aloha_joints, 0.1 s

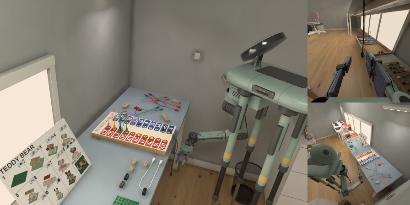R joints 93 41 -137 108 -74 65 -98, 399 233 544, -37 89 -27, 92 39 1, 40. Torso joints 594. Base. Camera -531 1322 1749, 67 -57 -47, -62 -78 7
[1.622, 0.717, -2.397, 1.879, -1.289, 1.133, -1.715, 0.34, 0.594, 0.000, 0.000, 0.000]

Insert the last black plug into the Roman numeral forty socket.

[1.621, 0.700, -2.422, 1.871, -1.305, 1.094, -1.711, 0.27, 0.594, 0.000, 0.000, 0.000]
